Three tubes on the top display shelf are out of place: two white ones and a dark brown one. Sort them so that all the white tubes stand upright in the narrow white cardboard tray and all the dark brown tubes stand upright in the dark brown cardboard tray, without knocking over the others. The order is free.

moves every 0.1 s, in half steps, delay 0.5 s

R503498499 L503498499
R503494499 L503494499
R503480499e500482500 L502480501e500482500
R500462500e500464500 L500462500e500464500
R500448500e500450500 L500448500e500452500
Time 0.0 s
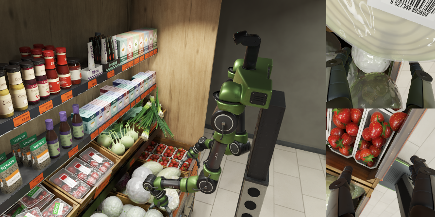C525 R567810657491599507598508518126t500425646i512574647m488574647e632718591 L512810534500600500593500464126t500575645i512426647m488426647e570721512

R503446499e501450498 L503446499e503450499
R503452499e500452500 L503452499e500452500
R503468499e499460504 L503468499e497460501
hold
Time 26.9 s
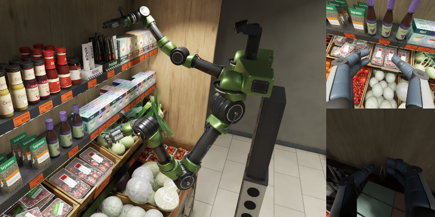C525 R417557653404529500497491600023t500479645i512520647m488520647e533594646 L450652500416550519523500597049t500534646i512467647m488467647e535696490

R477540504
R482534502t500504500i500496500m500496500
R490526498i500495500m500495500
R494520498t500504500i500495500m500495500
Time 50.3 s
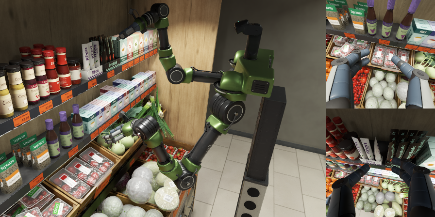C525 R454559588418557511512499599055t500463645i512536646m488535647e524610602 L450652500416550519523500597049t500534646i512467647m488467647e535696490

hold
hold
hold
hold
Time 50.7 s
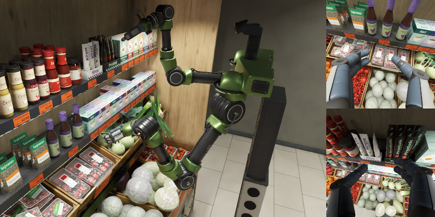C525 R457560588419558510512500599059t500462645i512538646m488537647e524611602 L449652500416550519523500597049t500534646i512467647m488467647e535696490

R503496503
hold
hold
R506498502
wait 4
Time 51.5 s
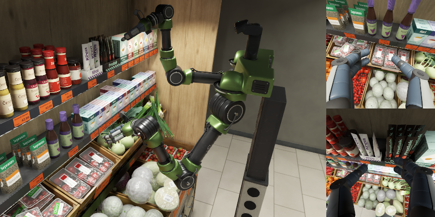C525 R456560588419558510512500599059t500462645i512538646m488537647e524611602 L449652500416550519523500597049t500534646i512467647m488467647e535697490

hold
hold
hold
hold
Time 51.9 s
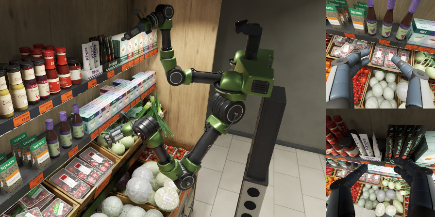C525 R457560588419558510512500599059t500462645i512538646m488537647e524611602 L449652500416550519523500597049t500534646i512467647m488467647e535697490

hold
hold
hold
hold
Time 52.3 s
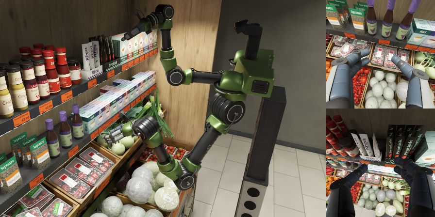C525 R457560588419558510512500599059t500462645i512538646m488537647e524611602 L449652500416550519523500597049t500534646i512467647m488467647e535697490

done
